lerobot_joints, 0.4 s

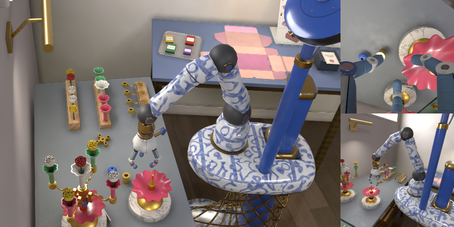R joints -38 20 -20 119 10 42 -86, 422 135 163, 1 0 -100, -13 99 0, 56, tips 0 -36 147, 31 18 146, -31 18 147. Torso joints 582. Base. Camera 499 1289 1489, -10 -73 -68, -99 5 10
{"j1.pos": -38.2, "j2.pos": 19.5, "j3.pos": -20.3, "j4.pos": 119.5, "j5.pos": 9.5, "j6.pos": 42.2, "j7.pos": -85.8, "grip.pos": 40, "thumb_x.pos": 0.0, "thumb_y.pos": -36.1, "thumb_z.pos": 146.6, "index_x.pos": 31.2, "index_y.pos": 18.1, "index_z.pos": 146.5, "middle_x.pos": -31.3, "middle_y.pos": 18.2, "middle_z.pos": 146.8, "t1.pos": 582.5, "forward.pos": 0.0, "left.pos": 0.0, "turn_left.pos": 0.0}

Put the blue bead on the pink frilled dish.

{"j1.pos": -25.6, "j2.pos": 29.4, "j3.pos": -17.0, "j4.pos": 111.5, "j5.pos": 12.5, "j6.pos": 40.6, "j7.pos": -102.9, "grip.pos": 40, "thumb_x.pos": 0.0, "thumb_y.pos": -35.5, "thumb_z.pos": 146.6, "index_x.pos": 31.3, "index_y.pos": 18.1, "index_z.pos": 146.4, "middle_x.pos": -31.4, "middle_y.pos": 18.2, "middle_z.pos": 146.7, "t1.pos": 582.5, "forward.pos": 0.0, "left.pos": 0.1, "turn_left.pos": 0.0}
